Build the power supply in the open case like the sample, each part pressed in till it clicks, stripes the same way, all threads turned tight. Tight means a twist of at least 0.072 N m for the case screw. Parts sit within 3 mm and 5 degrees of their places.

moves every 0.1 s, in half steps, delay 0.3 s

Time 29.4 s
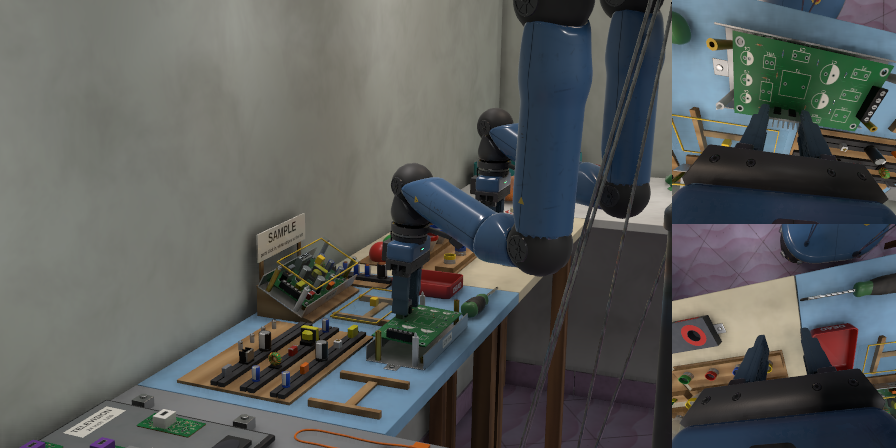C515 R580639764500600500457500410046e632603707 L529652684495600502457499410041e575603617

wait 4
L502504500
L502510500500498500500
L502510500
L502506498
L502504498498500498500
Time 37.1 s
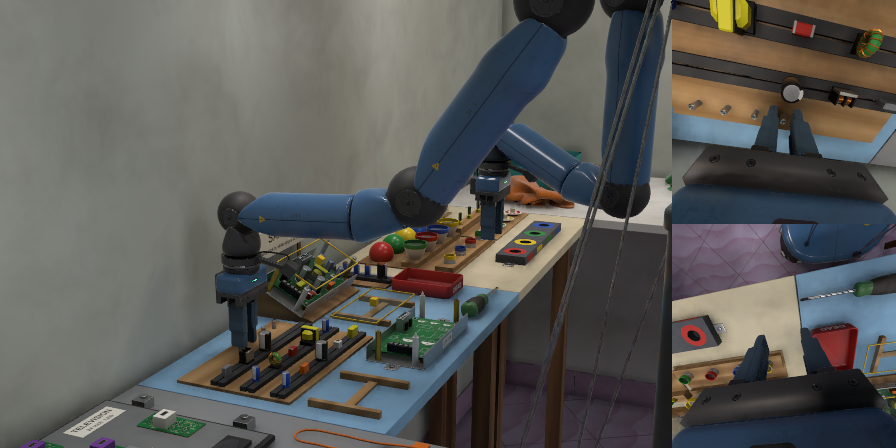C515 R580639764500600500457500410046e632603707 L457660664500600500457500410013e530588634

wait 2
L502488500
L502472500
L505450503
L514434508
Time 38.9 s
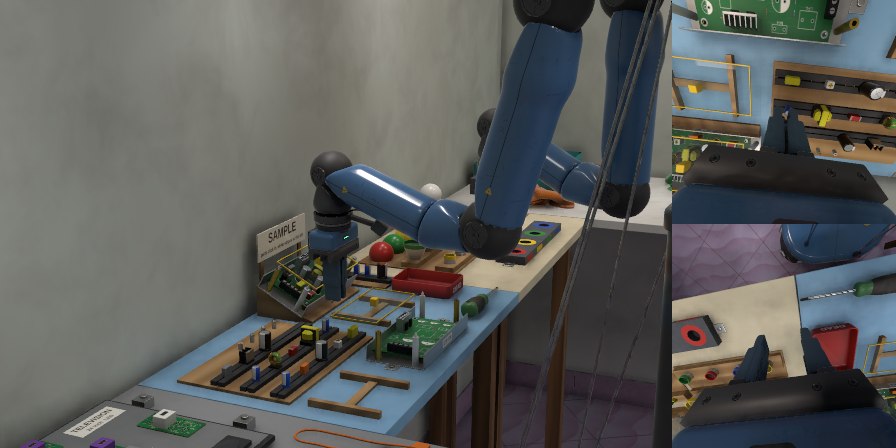C515 R580639764500600500457500410046e632603707 L500646682502600505449506414008e558600629

L590500537504504497500
L585502534504504497500
L570508529504504497500
L553514523504504499500
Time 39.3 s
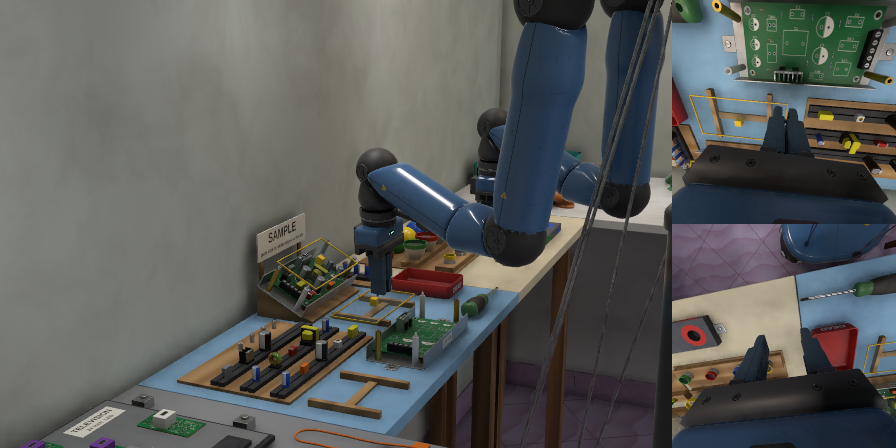C515 R580639764500600500457500410046e632603707 L521646691504600507445508417008e567602626

L531532515
L513548506
L505544503
L502530502
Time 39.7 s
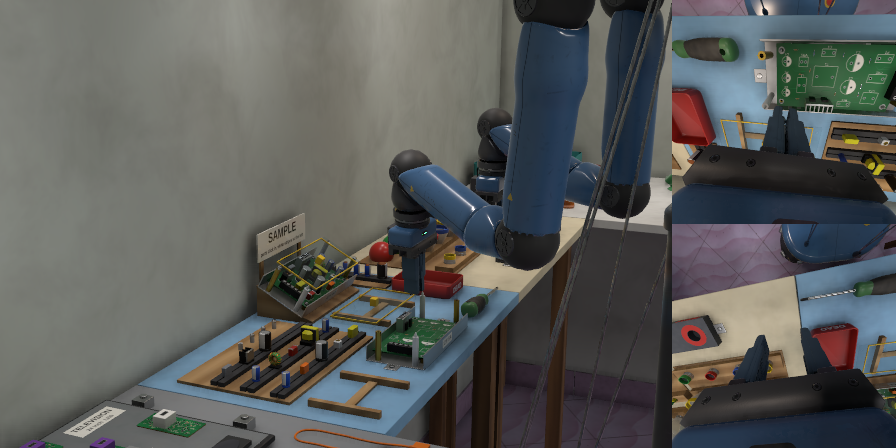C515 R580639764500600500457500410046e632603707 L535648697504599510443510419008e571603623

L500516502
hold
hold
hold
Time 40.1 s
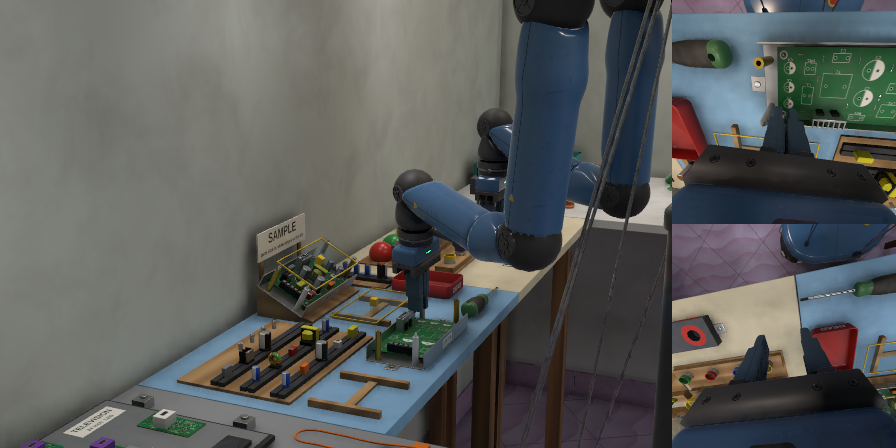C515 R580639764500600500457500410046e632603707 L536657697505599510443511419008e572603622

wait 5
L500508500
L500516500
L502516500
L502512500
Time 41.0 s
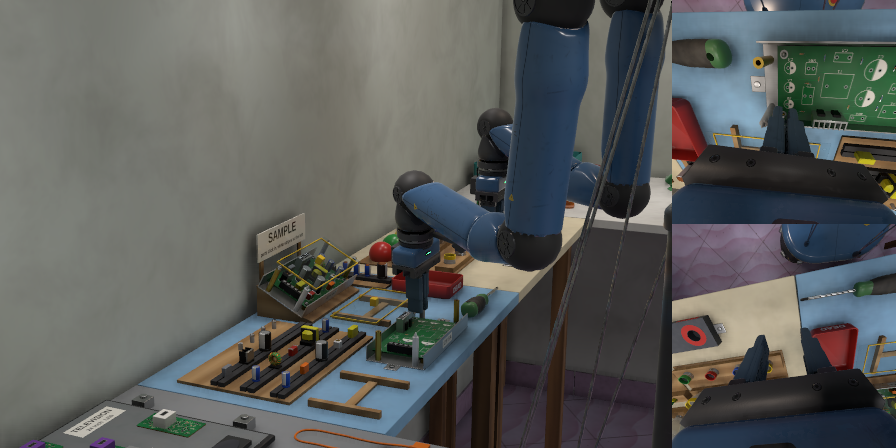C515 R580639764500600500457500410046e632603707 L536657697505599510443511419008e572603622

L500510500
L500508502
hold
hold
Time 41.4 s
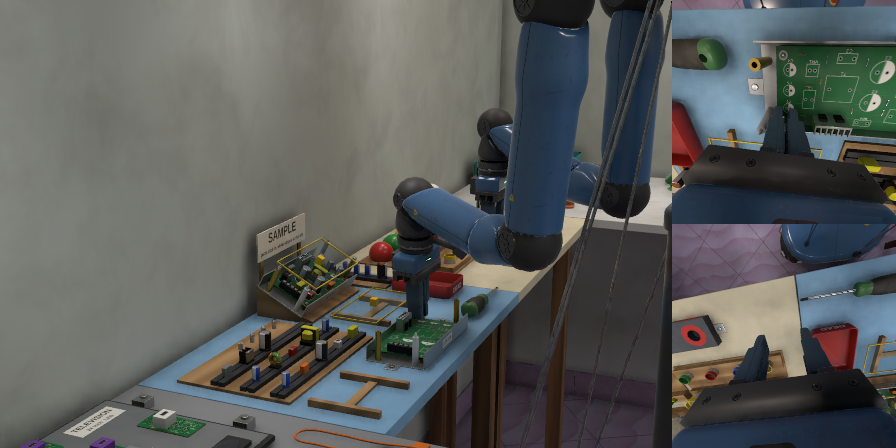C515 R580639764500600500457500410046e632603707 L536660698505599510443511419008e572603622

L500504500500500498500
hold
hold
hold
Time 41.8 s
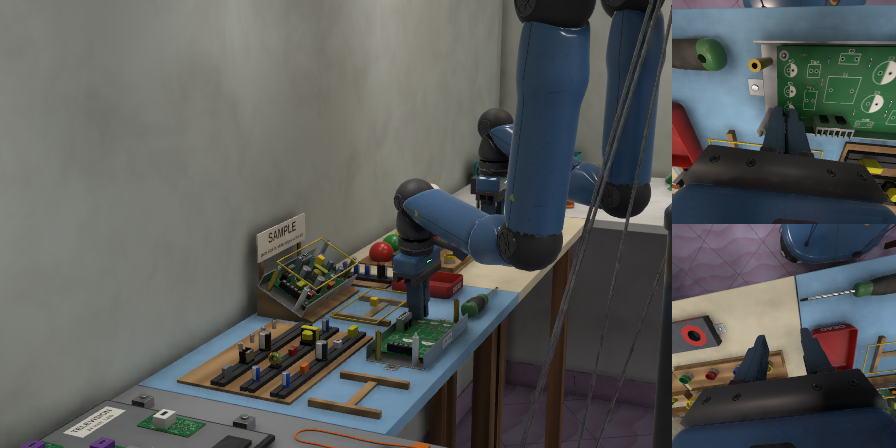C515 R580639764500600500457500410046e632603707 L536661698504599510443511419007e572603622

L498504500502500498500
L500504500504500497500
L500502498506500497500
L500502498506500497500
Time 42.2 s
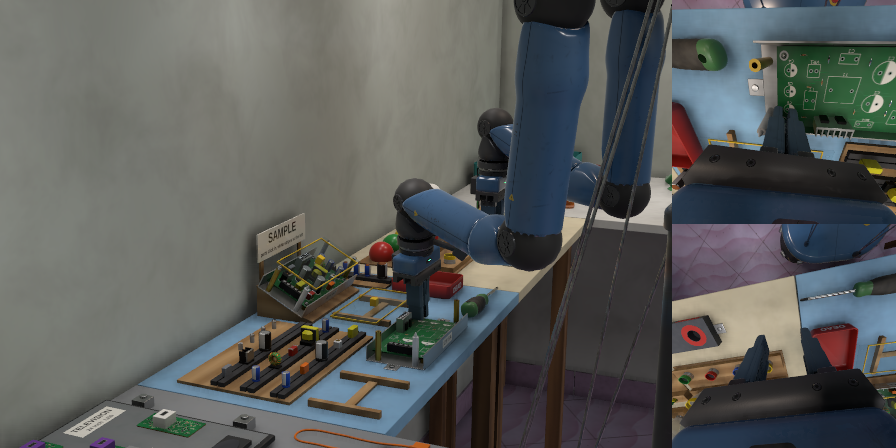C515 R580639764500600500457500410046e632603707 L536661698505599510443511419007e572603622

L500502498506500497500
hold
L500500500504500499510
L500500500502500500505
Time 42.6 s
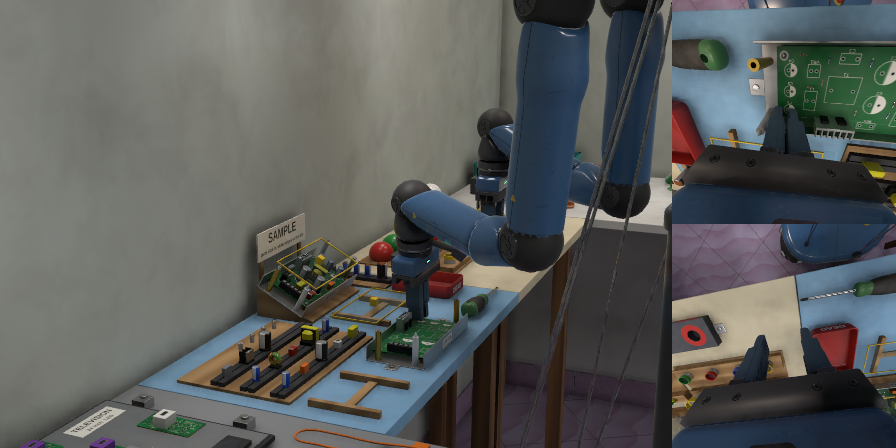C515 R580639764500600500457500410046e632603707 L536661698507599513443515419007e573603621

hold
L500502498
hold
hold
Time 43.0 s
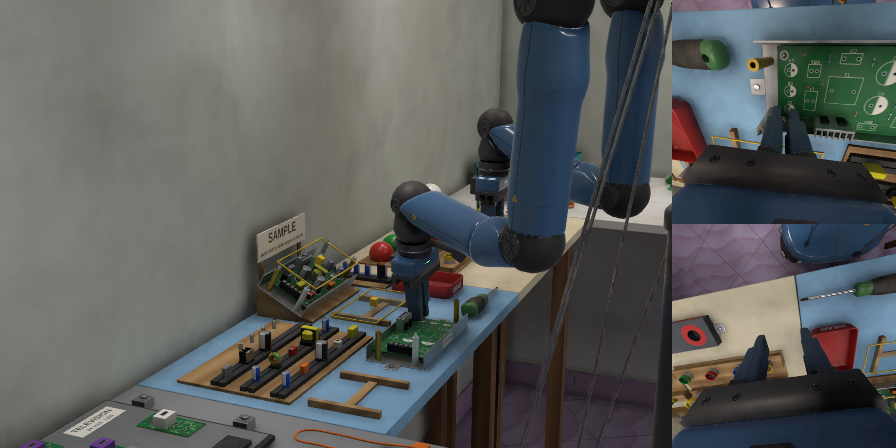C515 R580639764500600500457500410046e632603707 L536661697507599515443516419016e573603620

hold
hold
hold
L500486498
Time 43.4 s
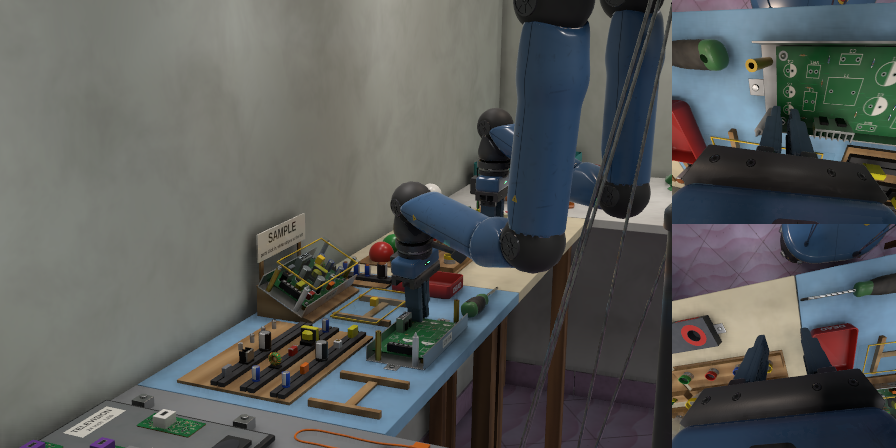C515 R580639764500600500457500410046e632603707 L536661698507599515443517419012e573603620

L500468498
L500448498
L498436498
L485440496500498502500
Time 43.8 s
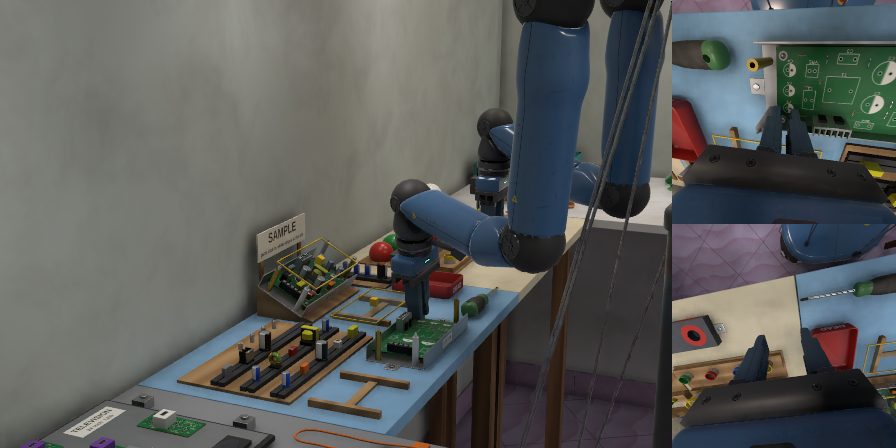C515 R580639764500600500457500410046e632603707 L536659697507599515443517420012e573603620

L470456493501498506508
L449478487504496510500
L430494480505494515500
L410500475505494519500
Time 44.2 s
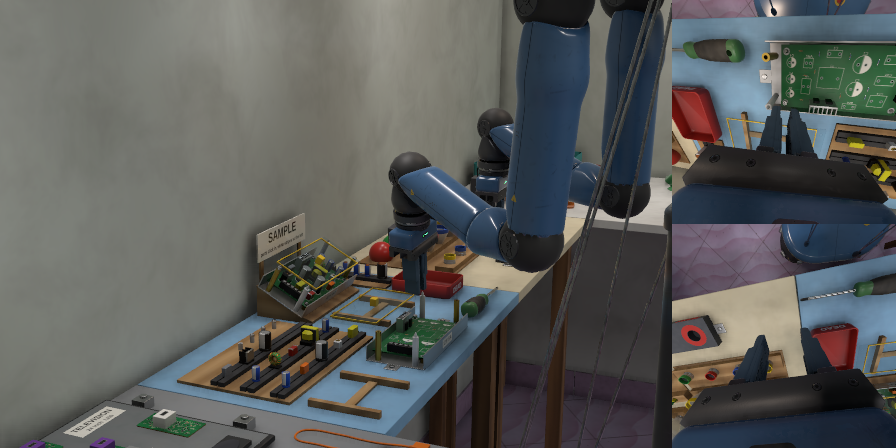C515 R580639764500600500457500410046e632603707 L534646697506599516444516419012e573603621

L398502471506492523500
L391502470506490525500
L389502468506492525500
L389500468504492526500
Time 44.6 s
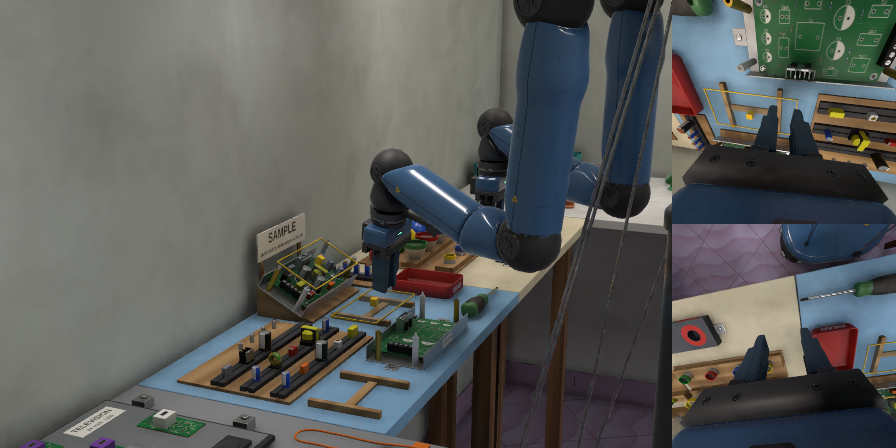C515 R580639764500600500457500410046e632603707 L517644692493598520445513417020e572603621

L391500470506490525500
L389500470506490525500
L391500470506492525500
L391498470506492525500
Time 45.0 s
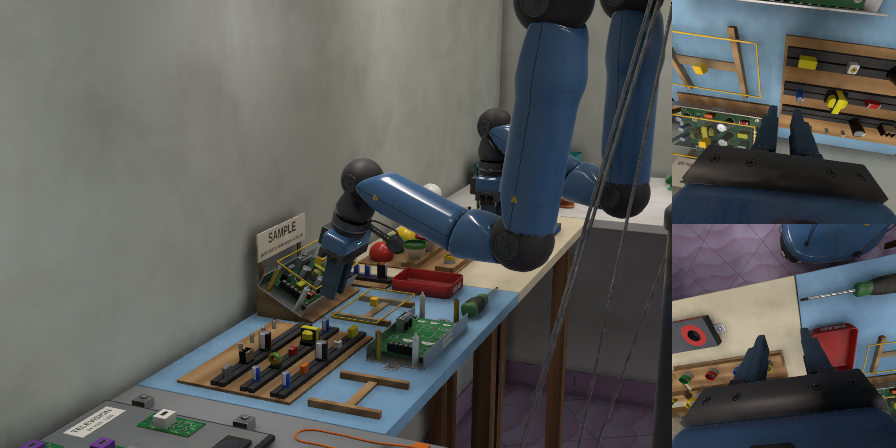C515 R580639764500600500457500410046e632603707 L492645685474594523449507414020e569603621

L398504471506492525500
L417524478506494521500
L440544484503494516500
L468544491
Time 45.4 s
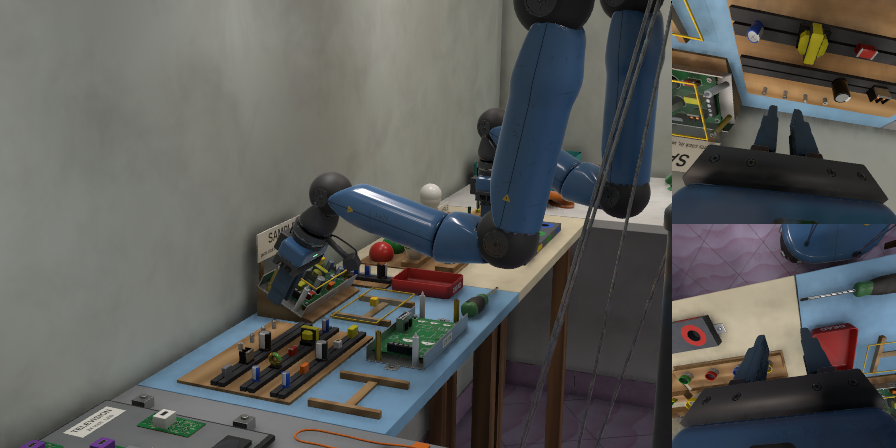C515 R580639764500600500457500410046e632603707 L468645678456586525454502411020e564602623

L491534497
L500518500
hold
hold
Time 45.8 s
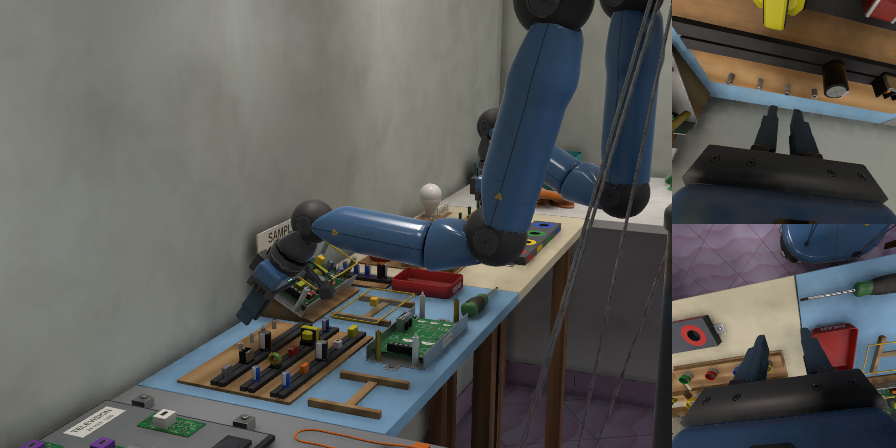C515 R580639764500600500457500410046e632603707 L457653675447581525457500410020e559601624

hold
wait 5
L502508500
L502516500
L502516500
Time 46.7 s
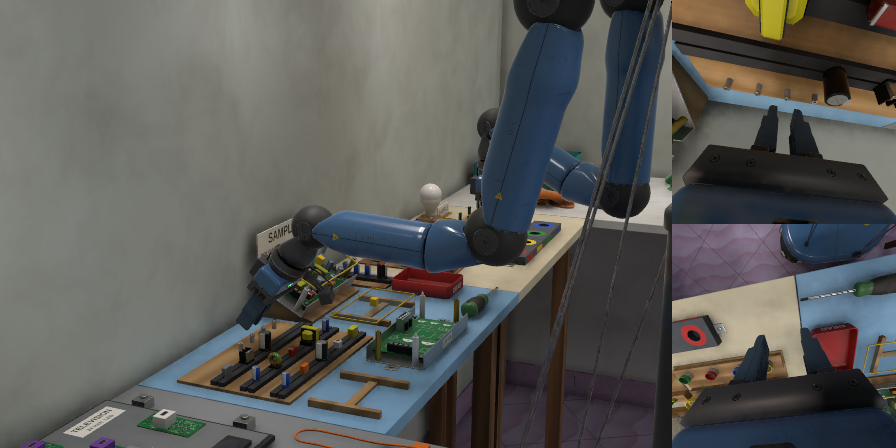C515 R580639764500600500457500410046e632603707 L457655675447581525457500410020e559601624

L500514500
hold
L500502500
hold
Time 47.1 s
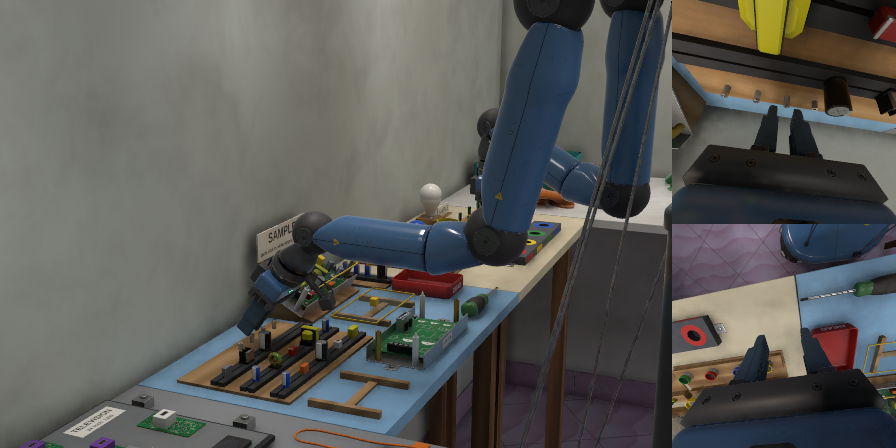C515 R580639764500600500457500410046e632603707 L457658675447581525457500410020e559601624

L500500500500500500480
hold
hold
hold
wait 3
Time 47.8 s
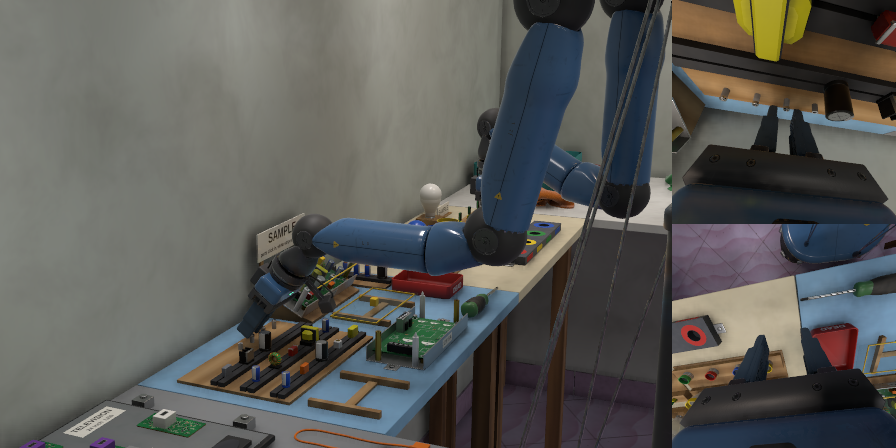C515 R580639764500600500457500410046e632603707 L457659675447581525457500410020e559601624

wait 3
L500486500
L502470500
L508448497
L519432495
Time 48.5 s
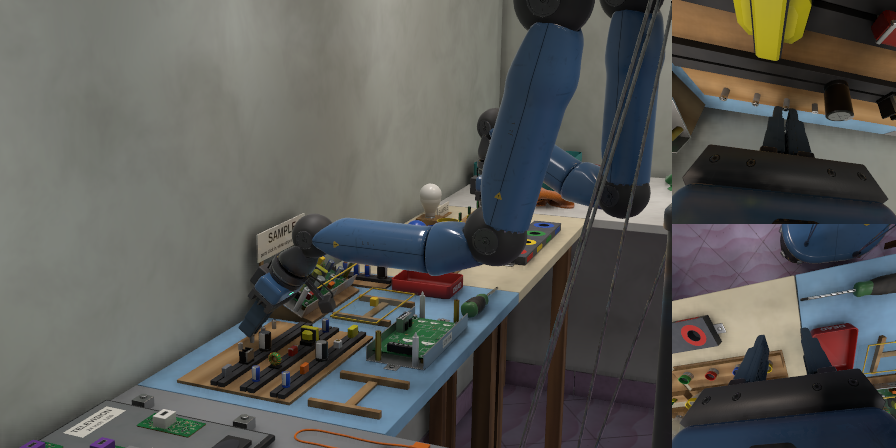C515 R580639764500600500457500410046e632603707 L457659675447581525457500410008e559601624

L550446485
L579470476
L596488471498500502500
L600498470
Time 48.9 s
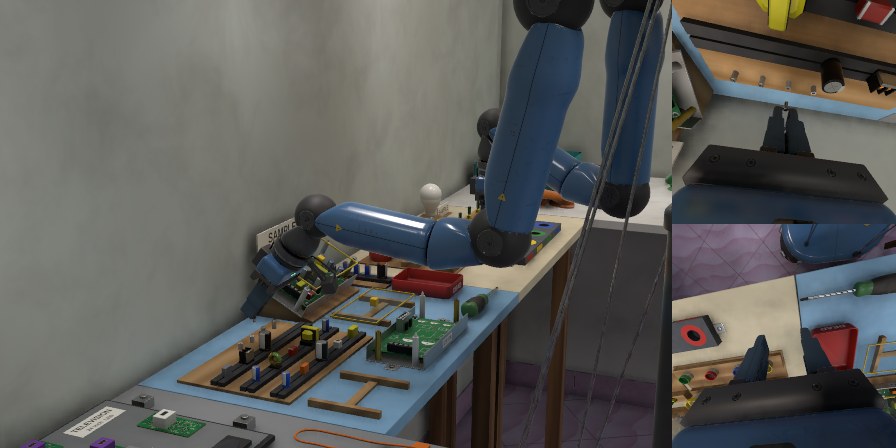C515 R580639764500600500457500410046e632603707 L459648674447581525457500410008e562602623

L600502470498500500500
L600502470
L600502470498500500500
L600500470
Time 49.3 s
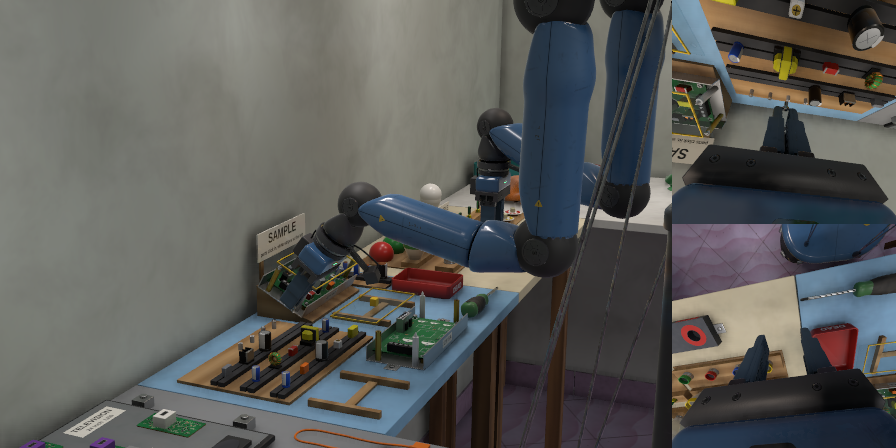C515 R580639764500600500457500410046e632603707 L479644668446581524457499410008e579603614

L600500470498500500500
L600500470
L596500471498498500500
L593502474
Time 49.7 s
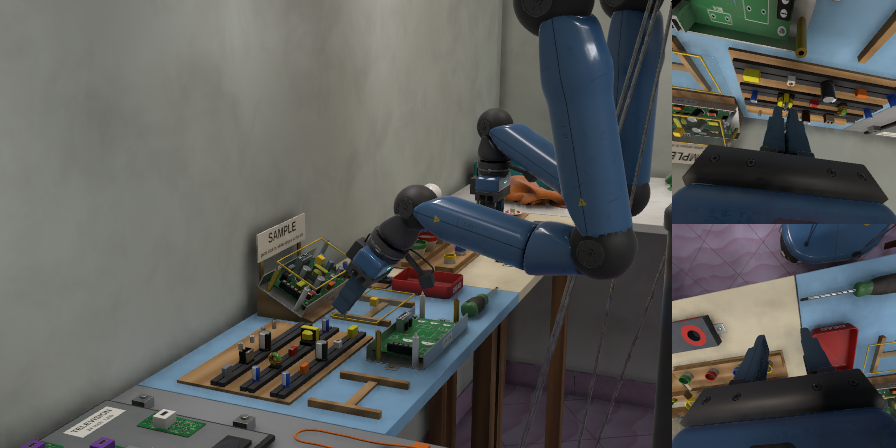C515 R580639764500600500457500410046e632603707 L502644662446581523457497410008e597599599

L577506478498500500500
L560514482
L536534488
L515550495
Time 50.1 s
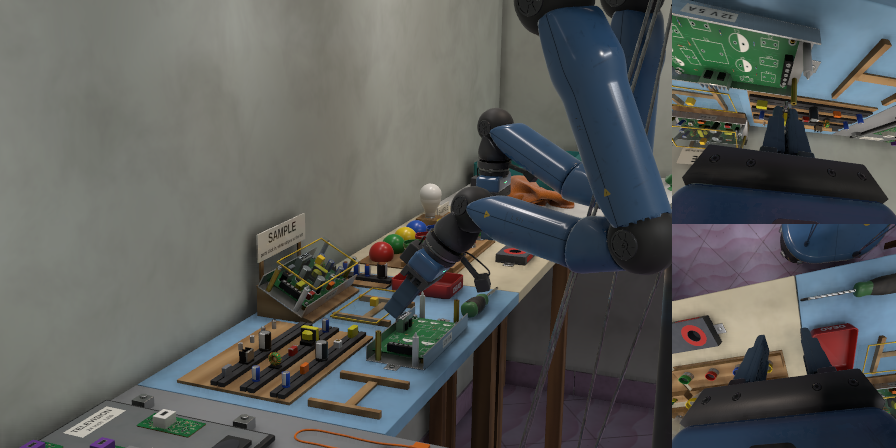C515 R580639764500600500457500410046e632603707 L524644656445581521458495409008e603591579

L506546499
L502532498
L500516498
hold
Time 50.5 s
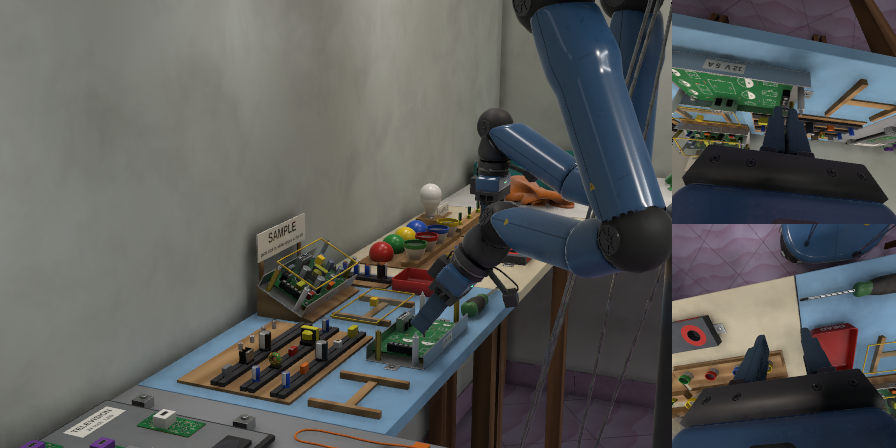C515 R580639764500600500457500410046e632603707 L533651653445581521458495409008e596588569

hold
hold
hold
hold
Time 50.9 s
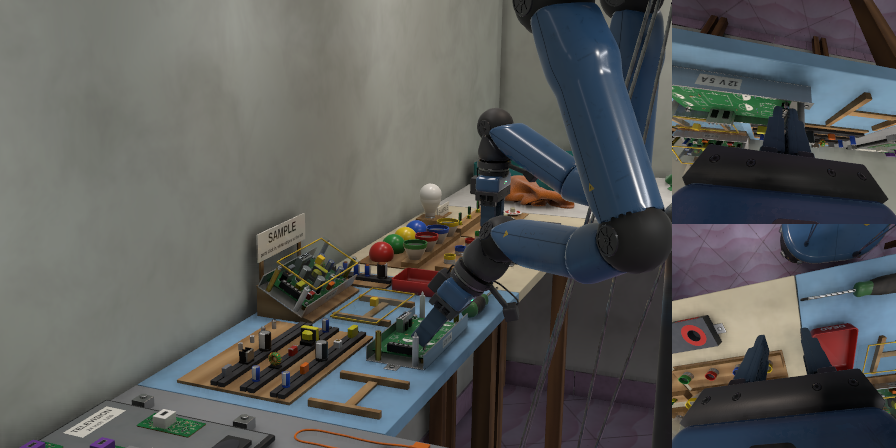C515 R580639764500600500457500410046e632603707 L533655652445581521458495409008e597588569

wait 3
L500508498
L500516498
L500516498
L498512500
L498510500
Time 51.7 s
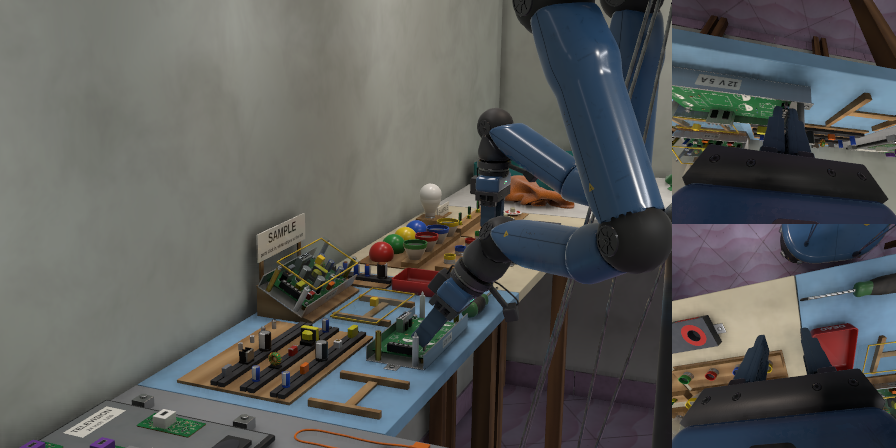C515 R580639764500600500457500410046e632603707 L533656652445581521458495409008e597588570

L500508500
hold
hold
hold
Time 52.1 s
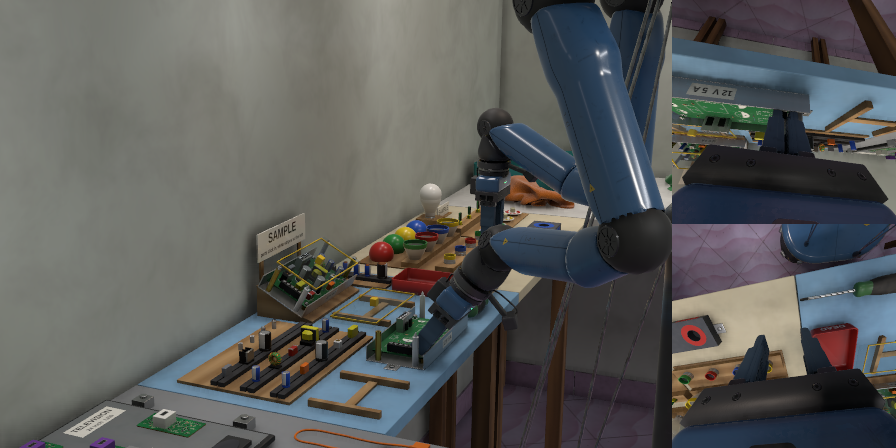C515 R580639764500600500457500410046e632603707 L532659652445581521458495409008e597588570

hold
L500502500500500500510
L500500500500500500504
hold
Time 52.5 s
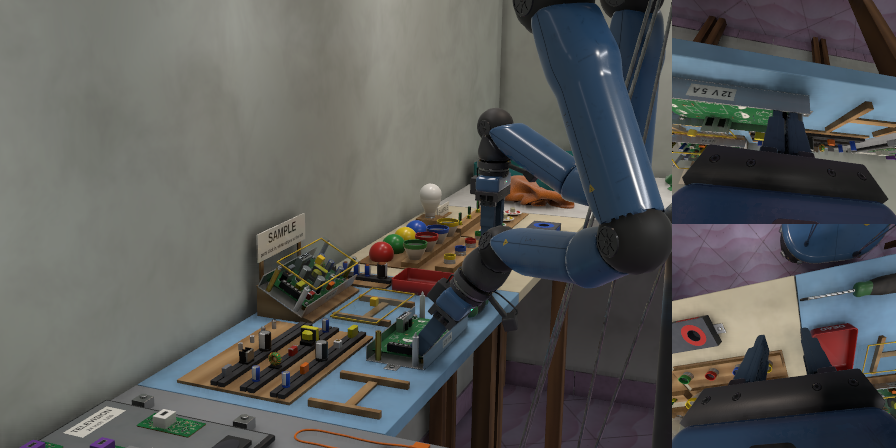C515 R580639764500600500457500410046e632603707 L532659652445581521458495409008e597588570

hold
hold
L500500498
hold
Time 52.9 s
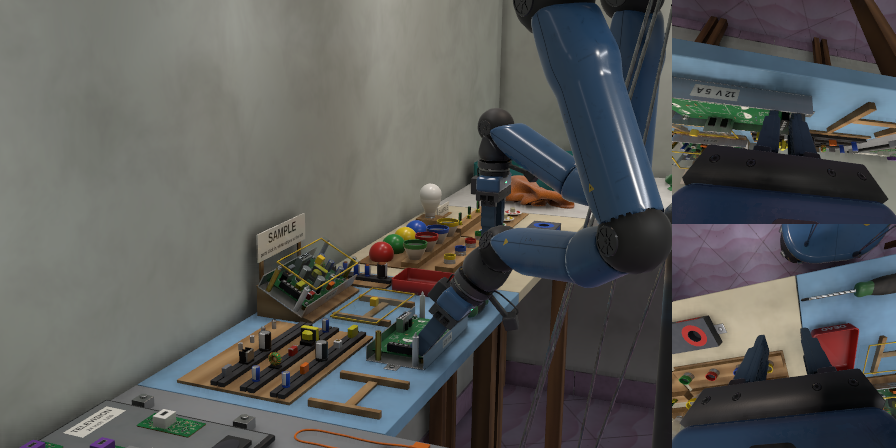C515 R580639764500600500457500410046e632603707 L533659652445581521458495409014e597588570

hold
R499500496500504500500 L500488500
R499502492500510500500 L502472502
R497502484500518500500 L502448502
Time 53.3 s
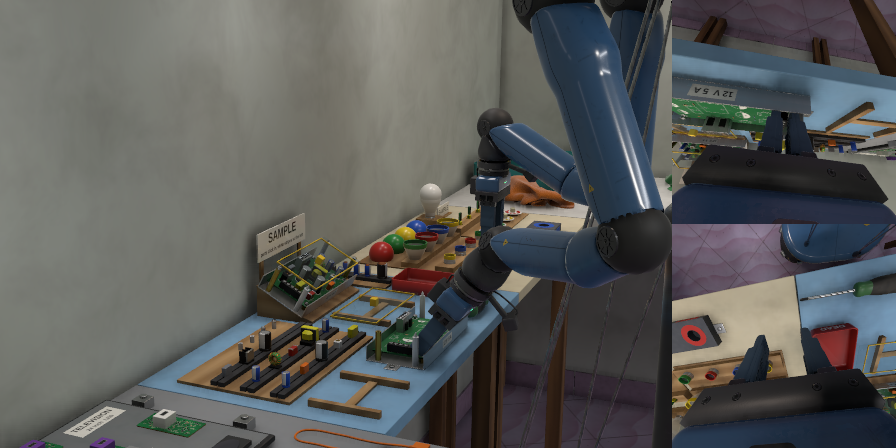C515 R580639764500600500457500410046e632603707 L532659652445581521458495409012e597588570

R494504479500526500500 L498434502
R494506475500530500500 L494438511499500496500
R494506475500534500500 L486452525497500492540
R491506473500534500500 L473472543493500485540
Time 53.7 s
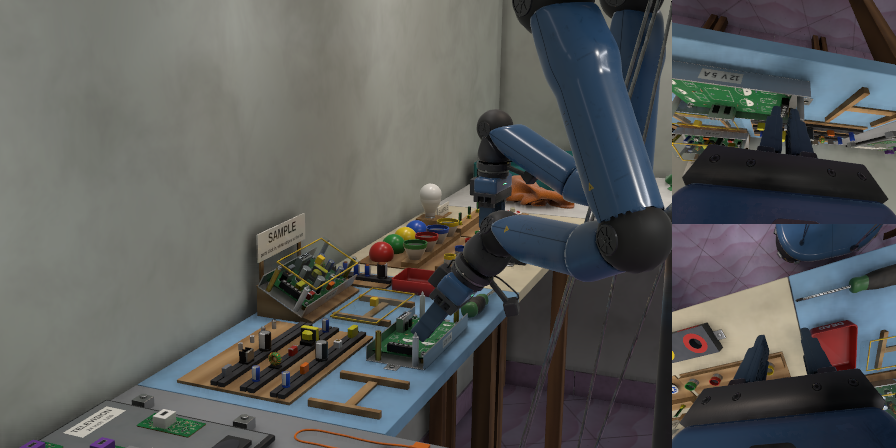C515 R579639761500600500448500415046e632603706 L533651652445581521458495409012e596588569

R491508473500534500500 L462488561492500479540
R491508473498536500500 L454494575490498475540
R491508473498536500500 L449492582489498471540
R493508473500534500500 L448490584489500471500
